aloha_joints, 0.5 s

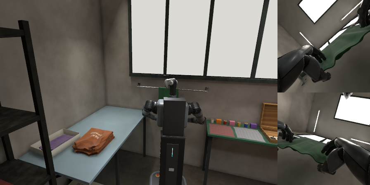R joints 34 33 -49 61 -134 -82 161, 629 -91 978, 85 28 45, -49 12 86, 41, tips 17 20 123, 26 75 124, 6 78 124, -15 76 121. L joints 52 23 -74 35 -99 -101 170, 680 96 990, 85 -14 51, 50 -11 -86, 46, tips 17 -16 124, 26 -78 125, 6 -79 125, -15 -77 121. Torso joints 598. Base. Camera -1390 151 1680, 96 12 -26, 12 -99 -1
[0.905, 0.400, -1.291, 0.619, -1.727, -1.757, 2.961, 0.48, 0.017, -0.016, 0.124, 0.026, -0.078, 0.125, 0.006, -0.079, 0.125, -0.015, -0.077, 0.121, 0.595, 0.579, -0.848, 1.067, -2.337, -1.436, 2.813, 0.42, 0.017, 0.020, 0.123, 0.026, 0.075, 0.124, 0.006, 0.078, 0.124, -0.015, 0.076, 0.121, 0.598, 0.000, 0.000, 0.000]

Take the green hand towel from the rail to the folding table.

[0.905, 0.399, -1.291, 0.619, -1.727, -1.757, 2.961, 0.11, 0.018, -0.039, 0.119, 0.025, -0.062, 0.122, 0.006, -0.067, 0.123, -0.015, -0.067, 0.121, 0.595, 0.579, -0.848, 1.067, -2.337, -1.436, 2.813, 0.11, 0.018, 0.038, 0.120, 0.025, 0.061, 0.123, 0.006, 0.068, 0.124, -0.014, 0.067, 0.121, 0.598, 0.000, 0.000, 0.000]
